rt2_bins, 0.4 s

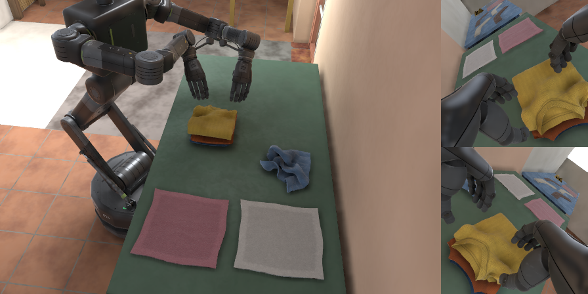R 399 84 955, 19 4 -98, 74 -66 12, 58, tips 15 10 125, 21 83 126, 4 83 125, -13 84 122, -28 86 109. L 512 143 955, -13 -10 -99, -44 90 -4, 58, tips 15 -10 124, 21 -83 125, 4 -83 126, -12 -83 122, -27 -86 109. Base. Camera 1143 -1011 1878, -37 63 -68, 85 53 2

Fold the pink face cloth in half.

0 129 126 145 128 128 131 101 128 128 128 128 128 128 128 128 128 128 128 128 128 128 128 128 128 145 128 128 132 102 128 128 128 128 128 128 128 128 128 128 128 128 128 128 128 128 128 128
